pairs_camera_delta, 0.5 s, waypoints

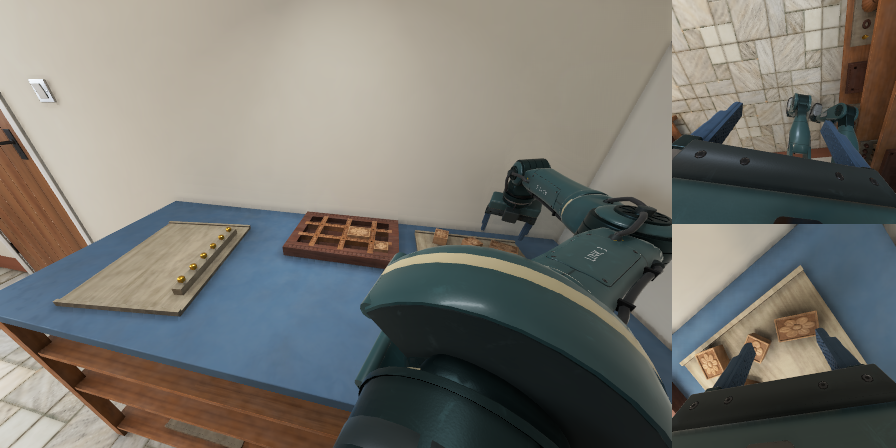R 502 20 706, 18 69 70, 81 30 -51, 85. L -379 366 4, -1 87 50, 54 -41 73, 110. Base. Head -57 30. Camera 468, 0 -87 -50

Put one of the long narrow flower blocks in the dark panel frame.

R: position x=+24 y=+19 z=+6 rotation rx=+0.3 ry=+0.5 rz=-0.2 | L: position x=+0 y=+0 z=+0 rotation rx=+0.0 ry=+0.3 rz=-0.6 | base forward=+0 left=+0 turn_left=+0.0 | head pan=+0.2 tilt=-0.1
